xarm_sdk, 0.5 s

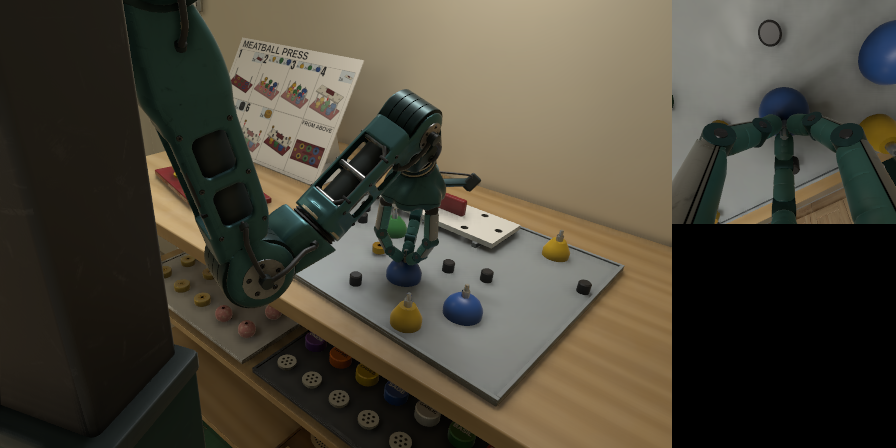R 377 -198 54, 0 0 -100, -100 5 0, 7, tips 0 -11 152, 10 6 152, -10 6 152. Base. Camera -317 -308 468, 84 28 -47, 33 -94 3
arm.set_servo_cartesian([377.2, -198.1, 54.3, 179.9, 0.0, -92.6])
arm.set_gripper_position(39)
arm.move_thumb(0.0, -11.5, 152.4)
arm.move_index(10.4, 6.0, 152.2)
arm.move_middle(-10.0, 5.8, 152.3)
base.move(0.0, 0.0, 0.0)

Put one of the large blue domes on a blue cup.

arm.set_servo_cartesian([392.4, -170.8, 102.6, 180.0, -0.1, -89.3])
arm.set_gripper_position(0)
arm.move_thumb(0.0, 3.3, 144.9)
arm.move_index(-5.7, -3.6, 141.6)
arm.move_middle(7.6, -4.3, 140.8)
base.move(-0.1, 0.0, 0.0)
